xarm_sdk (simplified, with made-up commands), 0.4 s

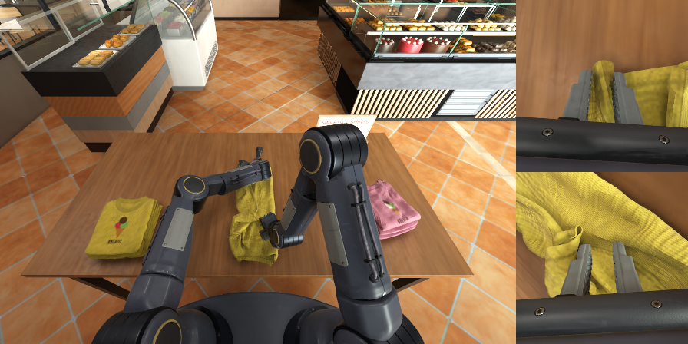R 422 -26 844, 50 26 -82, -70 -44 -56, 20. L 741 74 831, 64 40 -66, 0 -85 -52, 20. Base. Head 0 49. Camera 52 0 1592, 66 0 -75, 0 -100 0
right.set_servo_cartesian([422.3, -26.5, 844.1, -145.6, -2.2, -58.9])
right.set_gripper_position(158)
left.set_servo_cartesian([741.1, 73.8, 831.1, -141.6, -33.2, -23.6])
left.set_gripper_position(155)
base.move(0.0, 0.0, 0.0)
head.move(0.0, 48.7)

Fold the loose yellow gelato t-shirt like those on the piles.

right.set_servo_cartesian([416.8, -30.6, 848.5, -146.3, -2.4, -58.4])
left.set_servo_cartesian([739.4, 54.6, 834.0, -142.7, -33.5, -22.9])
head.move(0.1, 48.7)
